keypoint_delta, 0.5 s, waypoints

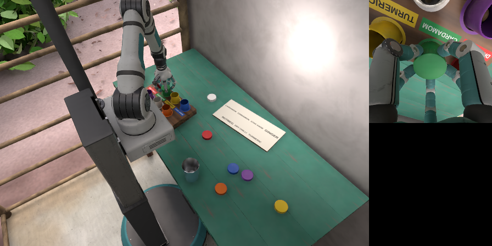R -204 1036 1170, 0 100 0, -20 0 98, 49, tips 0 -32 146, 30 -10 146, 19 26 146, -19 27 145, -31 -10 146. Base. Camera 1123, -6 76 65, 100 9 0

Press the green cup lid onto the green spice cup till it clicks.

R500499499502501496500501505t500499500i501500501m501501500r499501500l499500500 B501499500
